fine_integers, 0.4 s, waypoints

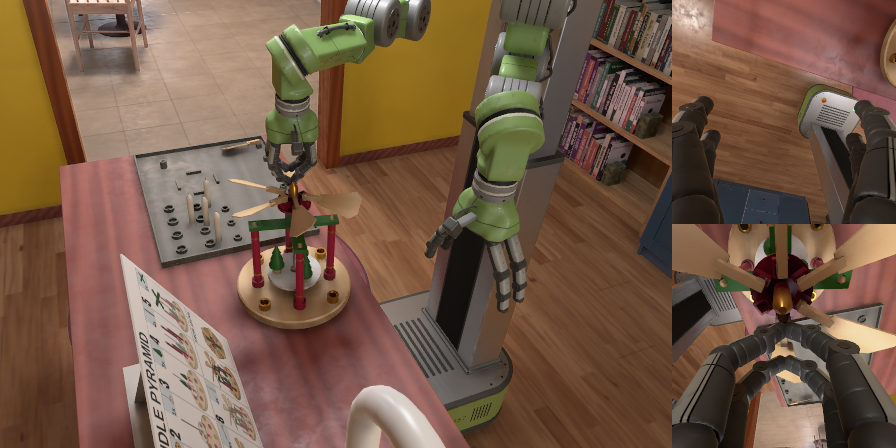R 508 129 269, -3 -16 -99, 98 -19 0, 0, tips 18 -3 146, 18 6 147, -18 5 145, -18 -4 145. L 335 499 278, 0 1 -100, 27 -96 0, 126, tips 18 74 147, 18 -74 147, -18 -74 147, -18 74 147. Base. Camera 810 1034 879, -32 -72 -61, -93 38 4
50832,12874,26936,23334,19328,-1901,0,1834,-322,14596,1842,588,14678,-1842,533,14547,-1842,-404,14548,33538,49892,27769,-31061,-4334,-54,12610,1842,7401,14657,1842,-7408,14653,-1842,-7408,14653,-1842,7408,14653,0,0,0

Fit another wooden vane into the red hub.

50744,12895,28862,23275,19368,-1922,0,1834,2278,12896,1842,-3395,11797,-1842,-2865,12129,-1842,2982,12047,33392,49828,27863,-31067,-4336,-70,12610,1842,7401,14657,1842,-7410,14652,-1842,-7410,14652,-1842,7408,14653,6,9,3
